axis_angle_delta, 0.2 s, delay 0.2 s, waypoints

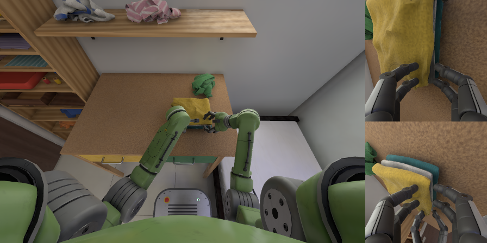R 494 -141 875, 44 46 -77, -88 5 -48, 30, tips 18 -23 147, 18 23 147, -18 22 146, -18 -23 146. L 499 7 869, 48 -4 -88, -88 1 -48, 30, tips 19 23 146, 18 -23 146, -18 -23 147, -18 23 147. Base. Head 0 57. Camera 102 -1 1500, 54 0 -84, 0 -100 0

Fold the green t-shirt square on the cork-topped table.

right position: -1.0 0.0 2.1; rotation: -0.10 0.72 -0.68 0.2; gripper: 3.9; thumb: 0.0 -0.4 0.0; index: 0.0 0.4 0.0; middle: 0.0 0.5 0.0; ring: 0.0 -0.5 0.0
left position: -1.0 0.0 2.1; rotation: 0.30 -0.06 -0.95 0.4; gripper: 3.9; thumb: 0.0 0.5 0.0; index: 0.0 -0.5 0.0; middle: 0.0 -0.5 0.0; ring: 0.0 0.5 0.0
base: 0.0 0.0 0.0
head: 0.0 -0.4
